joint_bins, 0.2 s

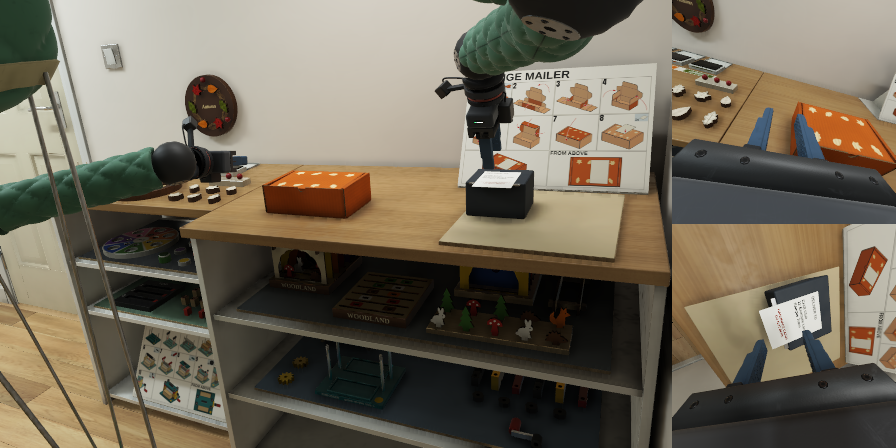R joints 32 61 -48 99 52 -62 -59, 768 -492 149, 38 1 -93, 93 3 38, 51. L joints 2 22 -42 111 -52 -55 73, 681 85 138, 97 9 -21, 10 -100 2, 31. Torso joints 915. Base. Camera -278 -783 400, 80 51 -33, 50 -86 -9

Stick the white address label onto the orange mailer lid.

127 124 125 122 126 133 125 117 128 128 128 128 128 128 128 72 129 128 128 128
